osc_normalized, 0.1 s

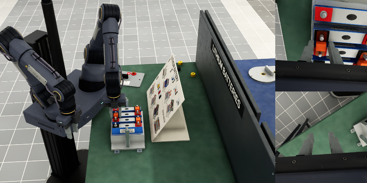R 305 -341 1095, 0 0 -100, -4 100 0, 33. L 328 -39 971, 0 0 -100, 86 51 0, 32. Base. Camera 1061 -1100 2071, -40 70 -60, 88 47 -3

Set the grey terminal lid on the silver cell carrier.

[0.000, 0.000, 0.000, 0.000, 0.000, 0.000, 0.39, 0.001, 0.000, 0.030, 0.000, 0.000, 0.000, 0.41, 0.000, 0.000, 0.000]
